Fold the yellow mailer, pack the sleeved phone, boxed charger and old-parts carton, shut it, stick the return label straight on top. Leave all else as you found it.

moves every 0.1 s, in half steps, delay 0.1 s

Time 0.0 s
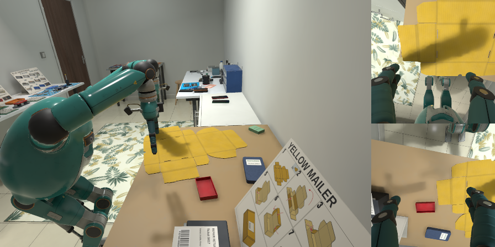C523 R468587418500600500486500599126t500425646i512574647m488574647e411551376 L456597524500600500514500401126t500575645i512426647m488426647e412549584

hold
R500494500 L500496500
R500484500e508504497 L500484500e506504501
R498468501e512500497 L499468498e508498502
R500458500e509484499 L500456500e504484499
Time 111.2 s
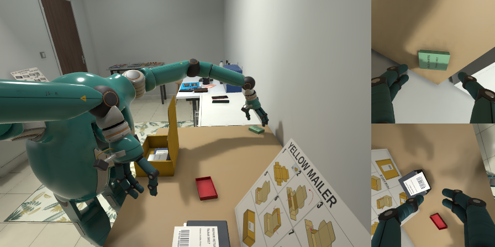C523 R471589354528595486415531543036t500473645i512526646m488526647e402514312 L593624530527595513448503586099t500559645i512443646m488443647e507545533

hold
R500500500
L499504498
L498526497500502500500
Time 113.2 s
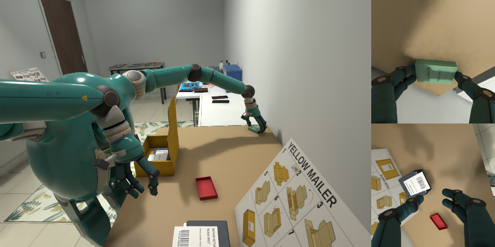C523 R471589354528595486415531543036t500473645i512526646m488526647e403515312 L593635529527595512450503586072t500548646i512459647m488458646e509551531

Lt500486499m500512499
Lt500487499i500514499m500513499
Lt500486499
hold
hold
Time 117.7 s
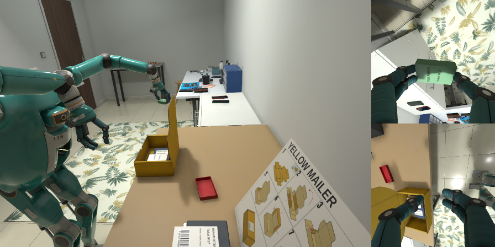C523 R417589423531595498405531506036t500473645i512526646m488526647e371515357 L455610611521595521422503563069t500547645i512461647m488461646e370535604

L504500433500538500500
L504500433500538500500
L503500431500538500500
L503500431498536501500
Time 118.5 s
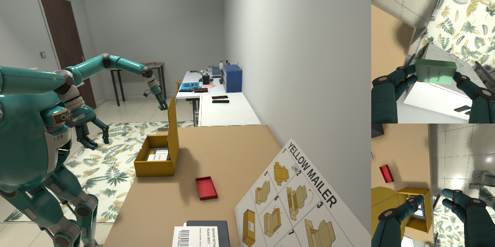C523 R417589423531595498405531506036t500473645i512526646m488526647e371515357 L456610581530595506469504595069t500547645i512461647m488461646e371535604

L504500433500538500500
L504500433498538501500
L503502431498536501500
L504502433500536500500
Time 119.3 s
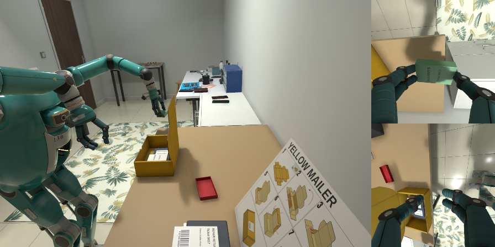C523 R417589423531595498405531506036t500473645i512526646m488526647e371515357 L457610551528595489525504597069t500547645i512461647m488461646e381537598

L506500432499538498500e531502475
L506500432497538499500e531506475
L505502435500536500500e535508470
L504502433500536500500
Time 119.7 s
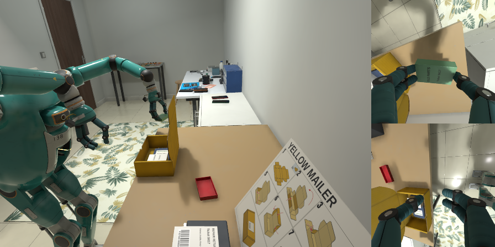C523 R416589423531595498405531506036t500473645i512526646m488526647e371515357 L458610536523595480551505586069t500547645i512461647m488461646e387538593

L506498432500538500500
L504504433500538500500
L506500432499538498500
L506500432500536500500
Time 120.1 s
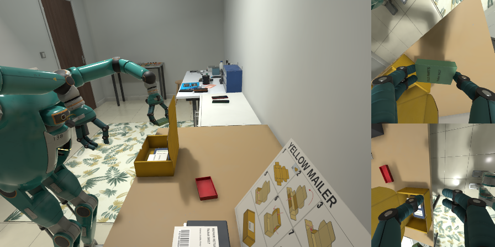C523 R416589423531595498405531506036t500473645i512526646m488526647e371514357 L459611521517595475574505567069t500547645i512461647m488461646e395540585

L506500432500536500500
L506500432500538500500e535508451
L506500432500538500500e534508449
L506500432500536500500e532512446
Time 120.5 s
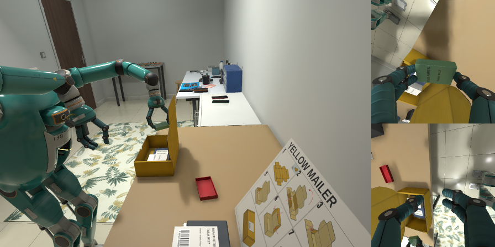C523 R417589423531595498405531506036t500473645i512526646m488526647e371514357 L460611506509595471590505544069t500547645i512461647m488461646e403543576

L506500432499536498500e529512443
L505500430499538498500e527512439
L503504431500536500500e527514435
L506500432500536500500e523514430
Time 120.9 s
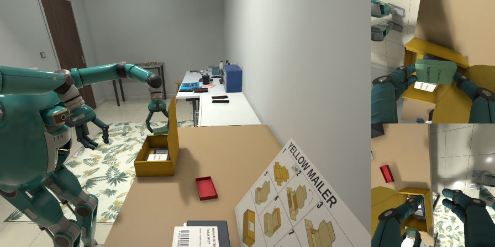C523 R416589423531595498405531506036t500473645i512526646m488526647e371514357 L461611490501595469598505517069t500547645i512461647m488461646e409546563

L506498436499534498500e522510431
L503500460500522500500
hold
hold
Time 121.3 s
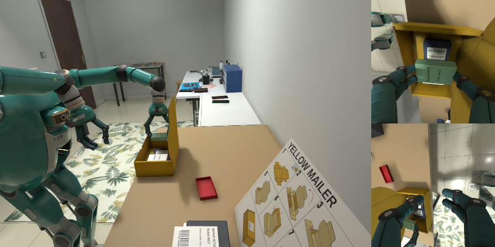C523 R417589423531595498405531506036t500473645i512526646m488526647e371515357 L461611478494595469600505494069t500547645i512461647m488461646e414548549

hold
L500502500
hold
hold
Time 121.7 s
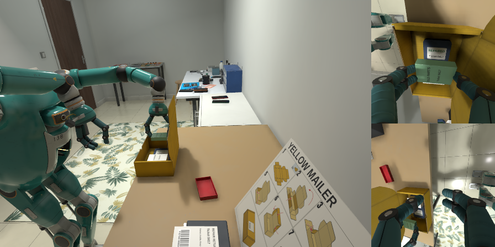C523 R417589423531595498405531506036t500473645i512526646m488526647e371515357 L461611478493595470600505493069t500547645i512461647m488461646e414548549

L502502499
hold
L500500500
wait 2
L501536502
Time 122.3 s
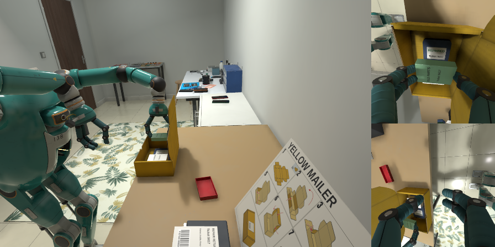C523 R417589423531595498405531506036t500473645i512526646m488526647e371515357 L462611478493595470600505494069t500547645i512461647m488461646e414548549

L504572502
L502580503498498501500
L501562502
L500548500499500498500e498520494
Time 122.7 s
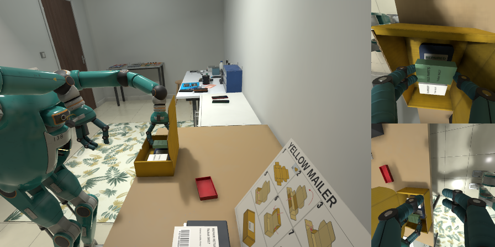C523 R417589423531595498405531506036t500473645i512526646m488526647e371515357 L462623478493595469600506494069t500547645i512461647m488461646e414555548

L500536500t500489500i500509499m500508500
L500518500t500496500i500503500m500503500
Lt500501500i500499500m500499500
Lt500502500i500498500m500498500
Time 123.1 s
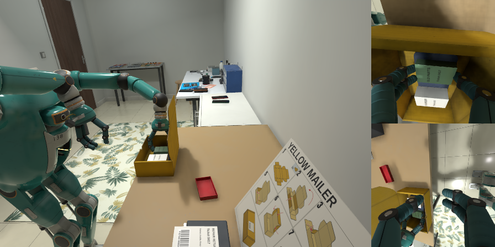C523 R416589423531595498405531506036t500473645i512526646m488526647e371514357 L462630478494595469600505494069t500547646i512461647m488460647e413559547

L500504500t500503500i500497500m500497500
Lt500504500i500496500m500496500
Lt500507500i500489500m500490500
Lt500504500
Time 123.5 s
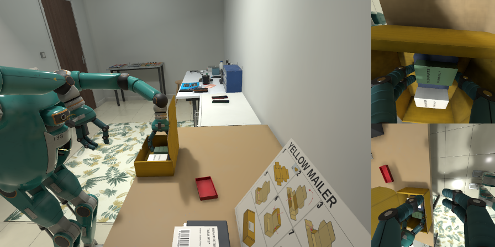C523 R417589423531595498405531506036t500473645i512526646m488526647e371514357 L462631478493595469600505494076t500551645i512458647m488457647e413559547

Lt500501500i500493500
Lt500498500
hold
hold
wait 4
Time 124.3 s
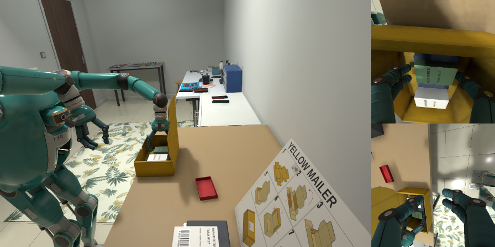C523 R417589423531595498405531506036t500473645i512526646m488526647e371514357 L462631478494595469600505494087t500553645i512449647m488449647e413559547

L500498500
hold
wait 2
R540490503 L501460502
R579482508 L499418503t500495500i500504500m500504500
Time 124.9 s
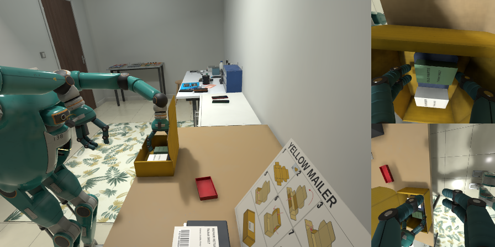C523 R417589423531595498405531506036t500473645i512526646m488526647e371514357 L462631478494595469600505494087t500553645i512449647m488449647e413559547

R595480510500502500500 L496402505502496496500t500487500i500512500m500512500
R594480508 L490414511507492493500m500512500e496438524
R591480508 L489428524511488488500i500512500m500512500e492436532
R591478508502502499500e537502538 L489440534515484483500t500496500i500512500m500512500
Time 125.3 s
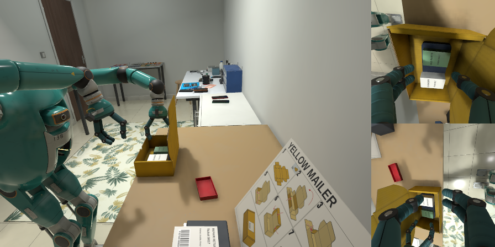C523 R435585424531595498405531507036t500473645i512526646m488526647e379515363 L461612480498596471600502497069t500543646i512457647m488457647e413548552

R592478509e536502541 L498438542517482482500t500497500i500512500m500512500
R592478509e538502547 L510426544515482483500t500490500i500511500m500511500
R594480508e539510549 L516422547513484484500t500488500i500505500m500505500
R593478506501502497500e539512553 L522420545512486485500t500499500m500501500
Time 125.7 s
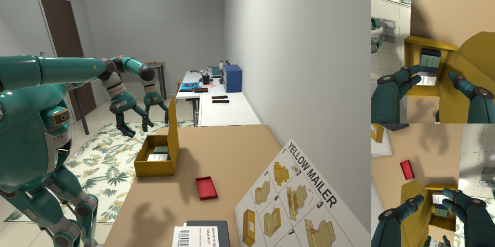C523 R456580426530595498405530508036t500473645i512526646m488526647e387516373 L461598489514598483599488510050t500537646i512470647m488470647e410535559

R593480506e539512560 L535424542511488488500t500496499i500505499m500505499
R587482505 L547434539511488488500t500496500i500502500m500502500
R553488504 L564448532510490489500t500494499i500503499m500503499
R520494501 L571462525508492490500t500490498i500506499m500506499
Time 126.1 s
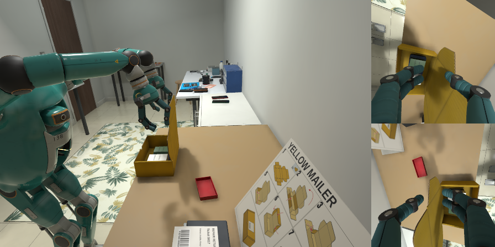C523 R475576427531595498405531508036t500473645i512526646m488526647e396519386 L469581498525597493596476518039t500530645i512475646m488474646e407526560

L546480513506494494500t500499500i500499500m500499500
R499500498 Lm500498501
R497500499500502500500 L501500502
R500500500
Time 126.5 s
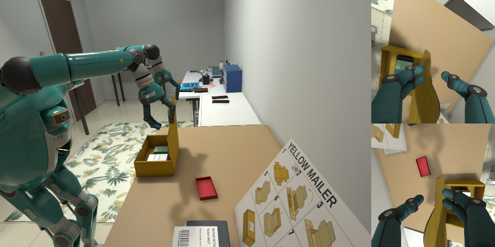C523 R478575427531595498405531509036t500473645i512526646m488526647e397520388 L479576501530595498594471521033t500526645i512476646m488476646e408525555

hold
R500504500t500504500i500497500m500495499 L502504499t500496500i500504500m500504500
R500516500i500496500 L502516499500498500500m500505500
R500530500t500504500 L501530502497496499500t500496500i500505500m500505500
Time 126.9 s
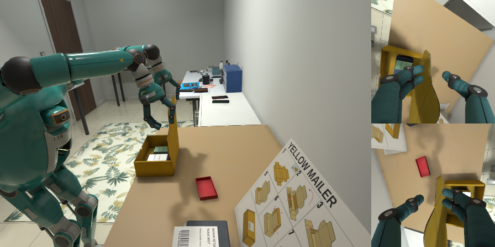C523 R478575427531595498405531509035t500473645i512525646m488525647e397520388 L479576502530595498593471521035t500526645i512474646m488475647e408525555

R501538502t500501500i500499500m500501500 L501536502497496499500i500502500
R501538502t500507498i500496499m500495499 L501538502t500488496i500509497m500509497
R500540500t500502500i500498500m500498500 L502538499t500497499i500503499m500503499
R502536499t500507498i500495499m500495499 L502536499t500490497i500508498m500509498e503510501
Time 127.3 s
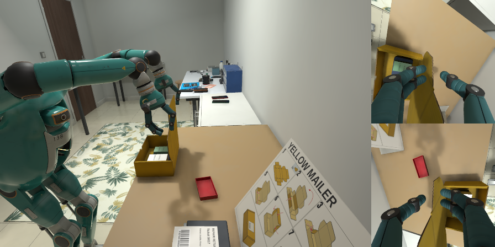C523 R478582427531595498405531509028t500477645i512522646m488522646e398523387 L480582502530595498593471523026t500522645i512479646m488479647e409529556

R502528499t500500501i500499501m500499501 L500528500t500500503i500501502m500502502
R500522500t500503501i500497501m500497501 L500518500t500500502
R500516500i500497501m500497501e502500503 L498516501t500500502i500501501m500502501
R500516500t500503500i500496500m500495500 L500518500m500501500
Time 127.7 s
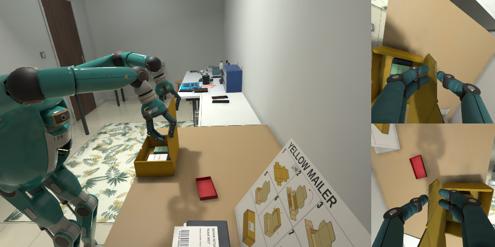C523 R478589427531595498405531509020t500481645i512519646m488518646e399526386 L480590502530595498593471523014t500516645i512484646m488486647e409531557

R500516500t500504500i500495500m500495500 L500518500t500489496i500508497m500509497
R500518500t500505499i500496499m500496499 L500516500t500498500i500503500m500501500
Rt500516493i500488495m500488495 L500508500t500493498i500505499m500506498
Rt500503499i500497499m500497499 Lt500489495i500508497m500509496
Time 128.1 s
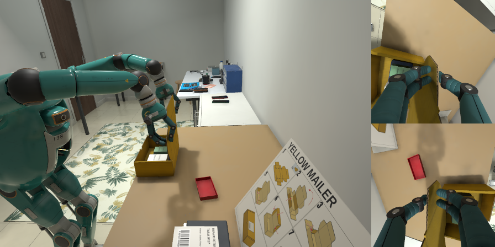C523 R478593427531595498405531509011t500486645i512514646m488513647e399527386 L480593502530595498593471523004t500510644i512489645m488490645e410533557

Rt500509496i500493497m500492497 L500500500t500485493i500511496m500513495
Rt500516492i500487495m500486494 Lt500479487i500516492m500519491
R498500501500502500500t500523486i500482491m500481490 Lt500478486i500517492m500520490
R491500501504514499500i500483492 L496500501t500477486i500517492m500520490
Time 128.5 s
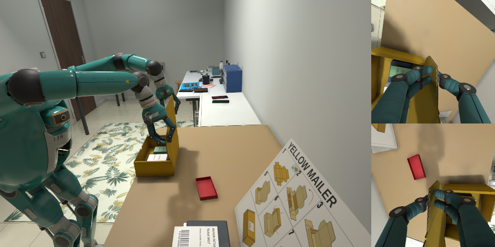C523 R478593427531595498405531509000t500492643i512508644m488508645e399527386 L480594502530595498593471523000t500508643i512492644m488492645e410533557

R482500502509528499500t500522486i500483492m500481491 L488500500m500520490
R479500501512534500500 L486500500
R479502501512534500500t500522487i500484493 L487502502500496500500
R481504503512534500500i500485493m500480490 L488502500496486501500
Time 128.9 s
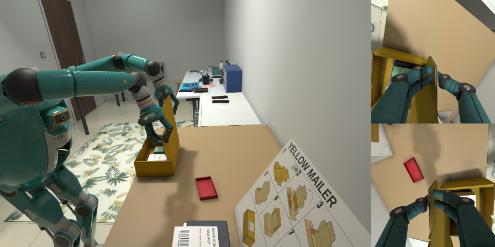C523 R475593427531595498409530527000t500493642i512507644m488508645e398526385 L478594502530595498593471523000t500507643i512492644m488493645e409533558

R482504505512536500500e494488494 L490502499493474500500
R484502505512536500500 L489502498490466499500
R486502507512534500500 L486500497488464500500
R484502508512536500500 L484500494488466500500
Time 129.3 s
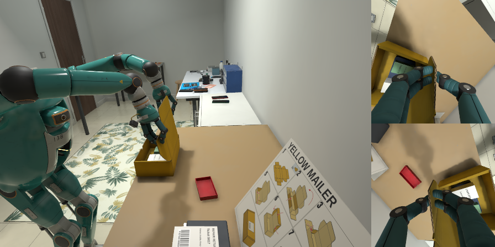C523 R471594428531595498419527552000t500493643i512506644m488508645e397524383 L475595502530595498588473540000t500507643i512493644m488492645e409532560

R485504510512536500500 L486502493489466502500e497492499
R488504510511534498500 L487502492489466502500
R490502511511534498500 L488500489488464500500
R490504511512534500500 L488504489488464500500
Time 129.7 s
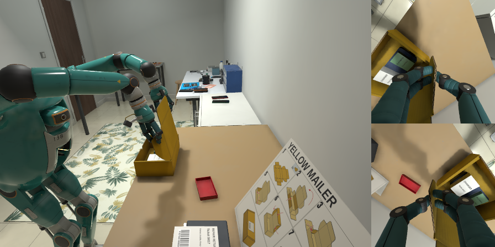C523 R468594430531595497436523574000t500493643i512506644m488508645e396523383 L472595501530595498574478563000t500507643i512493644m488492645e408531560

R492502513512534500500 L490502488488466500500
R492502513512536500500 L491502487488466500500
R492502513513536498500e501494504 L491500487488466500500
R494502513513534498500e499490506 L491500487488466500500
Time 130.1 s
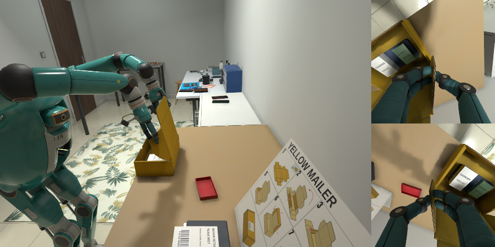C523 R466595432530595497458516589000t500493642i512506644m488508645e396523383 L470596499530595498554484582000t500507643i512493644m488492645e408532560

R494502513511534498500e500492507 L493500486488466500500
R497502514511534498500i500486494m500479489 L493500486488466500500
R497502514512534500500 L494500483488466500500
R498502516512534500500 L495500482488466500500e502494489
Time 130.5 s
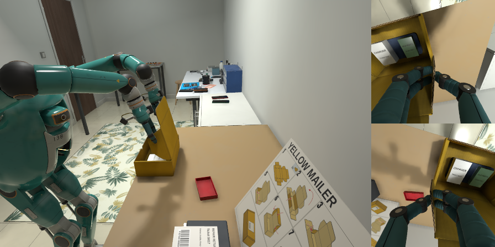C523 R465595435531595497483508598000t500493642i512506644m488508645e397522385 L469596497530595498531492595000t500507643i512493644m488493645e409532559

R500502514511534498500 L496500483488466500500
R499504513511532498500 L495502484489468502500
R493508512509530496500 L491506487490472499500
R479518509505520482500 L477516491493480486500
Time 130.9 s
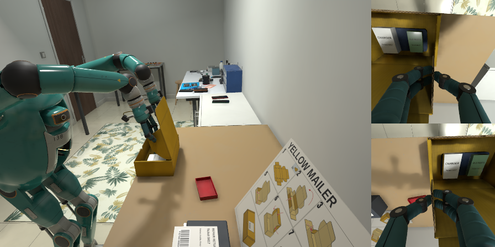C523 R464596438530595497509500600000t500493642i512506644m488507645e397522386 L468596494530595498505500600000t500507643i512493645m488493645e409532557

R467528505502510470500 L466528496496490472500
R465534501499500465500e486486483 L464532500499500465500
R468534499494494466500e492494488 L469532504500506464500t500478487i500518490
R472534497491492465500 L473534503503510465500
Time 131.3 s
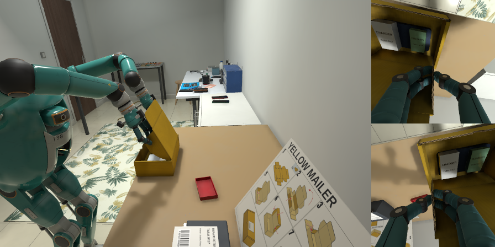C523 R459600439547588496517495598000t500493642i512507645m488507645e395519383 L462601493547588498496504600000t500507643i512492645m488493645e408532562

R475536498490490466500 L476534504504510466500
R479534497490490466500i500484492 L479534504507510467500e502524506
R481536496488490467500 L482534505509512466500e504528499
R483536497484488468500 L485534503511512466500
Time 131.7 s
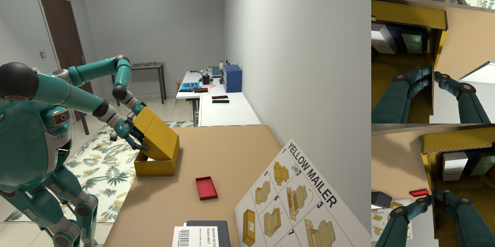C523 R454606439566575495510498599000t500493642i512507645m488507645e396523382 L458606494566575496503502600000t500507643i512492645m488493645e407537566

R487534499483488470500 L487534502512512471500
R493520497491492482500 L493518500508506483500
L497506499504502495500
hold
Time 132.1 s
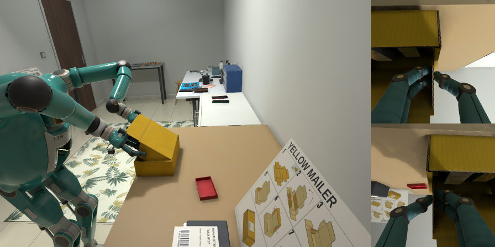C523 R451612439581558494502506600000t500493642i512507645m488506645e399531384 L455613495581558495511493599000t500507643i512492645m488494645e409544565

R500502500
Lt500484491i500514493m500514493
Lt500494498i500505498m500505498
L502500499500500500500t500501500i500499500m500499500
Lt500502500i500498500m500498500
Lt500503500i500497500m500497500
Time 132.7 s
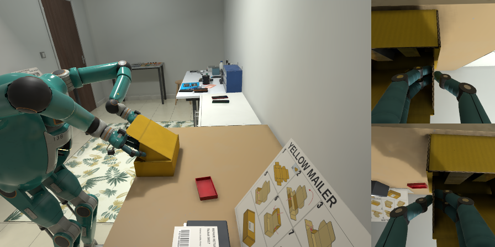C523 R451612438582558494502507600000t500493642i512507645m488506645e399531384 L455613495582558495512493599000t500509643i512491645m488492645e409544564

Rt500521488i500483491 Lt500503500i500496500m500496500
Lt500509501i500493501m500491501
Lt500509501i500493501
Lt500507501i500494501m500493501
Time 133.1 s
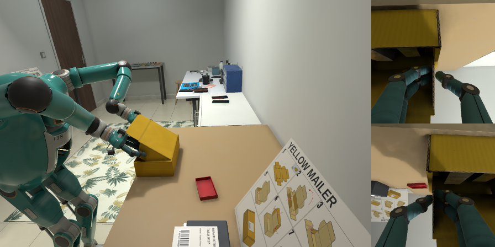C523 R451612438581558494502507600000t500493643i512507645m488506645e399531384 L455613495582558495512493599012t500515644i512486646m488486646e409544564

Lt500503501
hold
hold
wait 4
L494496502
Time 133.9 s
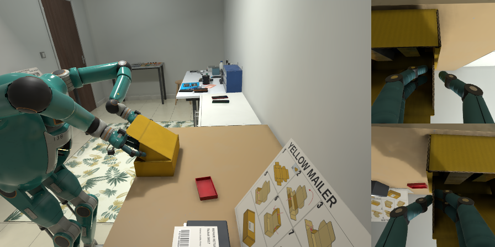C523 R451612438581558494502507600000t500493643i512507645m488506645e399531384 L455613495582558495512493599021t500520645i512482646m488482646e409544564

L463474502
L436454511
L451464549e472468549
L483480583501500502500e451468579
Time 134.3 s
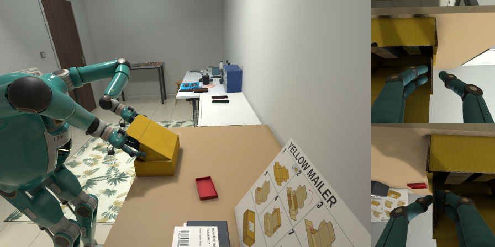C523 R451612438581558495502507600000t500493643i512507645m488506645e399531384 L446606497582558494512493599021t500520645i512482646m488481646e407541566

L501462583499498513500e436450585
Rt500520489i500482490m500481489 L506430561496494524500e432430568
L507408536495494529500e436420544
L505400516495494532500e449424521
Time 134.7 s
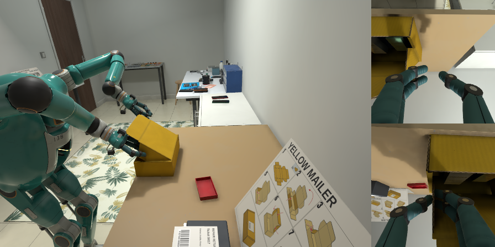C523 R451612438581558494502507600000t500493643i512507645m488506645e399531384 L446596513574567496510495599021t500520645i512482646m488481646e395530583

L506418477494494528500e489444483
Rt500516492i500486493m500486492 L506448439496496519500e528462448
Rt500506498i500495498m500495498 L506478410e551478421
Rt500499500i500501500m500501500 L509494396e559486407
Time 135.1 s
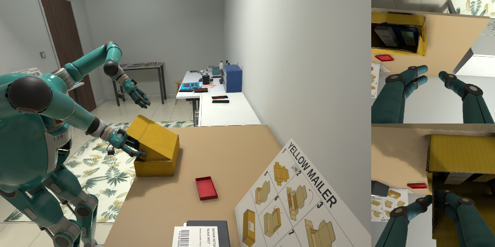C523 R451612438581558494502507600000t500492643i512507645m488506645e399531384 L447580506562578496507500600021t500520645i512482646m488481646e391517581

Rt500498500i500502500m500502500 L508502392501500497500
Rt500497500i500503500m500503500 L506508396
Rt500496500i500504500m500504500 L498512413498500497500
Rt500491501i500508501m500509501 L490520433
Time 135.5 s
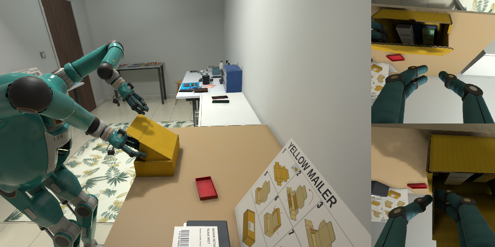C523 R451612438581558494502507600003t500489643i512510645m488509645e399531384 L448581483563578496507499600021t500520645i512482646m488481646e403516559

L481532460499500498500
R494494502t500494502i500506501m500507501 L475538480i500499500e511510469
R463474502 L482526495e504504488
R435454495
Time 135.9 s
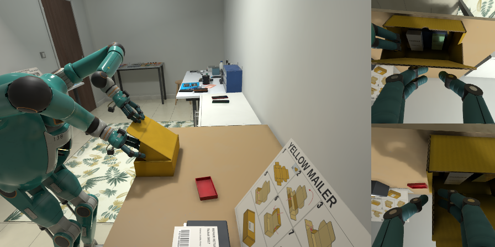C523 R450611438581558494502507600019t500481645i512518646m488517646e399531384 L444588475564577496507500600021t500520645i512482646m488481646e408518549

R445462459t500499500e469466456 L497500499i500497501
R472484420501502502500t500496500i500505500m500505500e452478426
R494486418512506507500t500487500i500513500m500513500e438480416
R505480435520510513500t500480500i500520500m500521500
